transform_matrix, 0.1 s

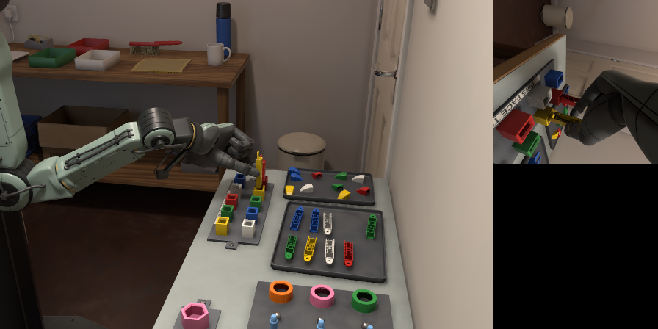R 498 344 85, 82 29 -50, -33 94 0, 4, tips 21 39 149, 22 71 151, 8 54 75, -13 51 67. Base. Camera 1019 -648 617, -43 80 -42, 88 48 1
matrix: -0.473 -0.331 0.817 0.498 -0.165 0.944 0.287 0.344 -0.866 0.001 -0.501 0.085; gripper: 0.004; thumb: 0.021 0.039 0.149; index: 0.022 0.071 0.151; middle: 0.008 0.054 0.075; ring: -0.013 0.051 0.067
base: 0.000 0.000 0.000

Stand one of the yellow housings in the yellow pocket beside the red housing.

matrix: -0.473 -0.331 0.817 0.498 -0.165 0.944 0.287 0.344 -0.866 0.001 -0.501 0.080; gripper: 0.000; thumb: 0.022 0.049 0.146; index: 0.022 0.062 0.148
base: 0.000 0.000 -0.001
